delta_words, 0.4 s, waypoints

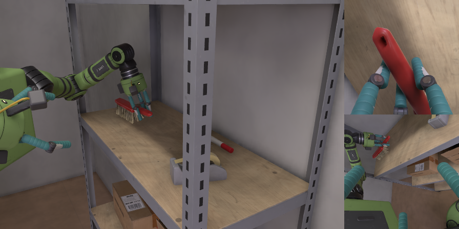R -235 226 551, 40 38 83, 75 39 -54, 102. L -99 384 1055, 31 95 -7, -80 23 -56, 32. Camera 462, 0 34 94, 100 0 0

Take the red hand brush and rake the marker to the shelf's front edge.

R near 1 L right 23 up 11 near 1 tipnear 4 ccw 25 tipleft 1 close 10
